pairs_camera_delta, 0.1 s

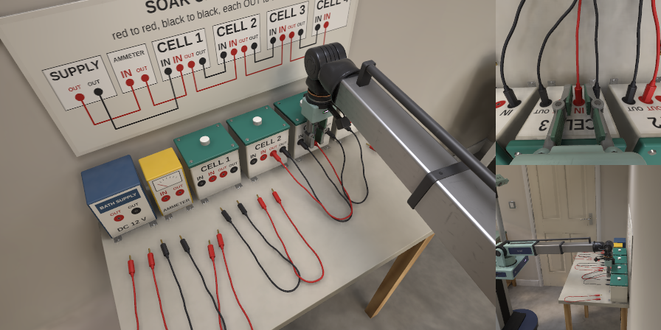R 183 -69 829, 6 70 72, -88 37 -29, 19. Base. Camera 629, -6 -70 -72

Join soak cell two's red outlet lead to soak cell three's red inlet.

position x=+1 y=+1 z=+0 rotation rx=-0.1 ry=+0.0 rz=+0.0 grip=+7 | base forward=+0 left=+0 turn_left=+0.0
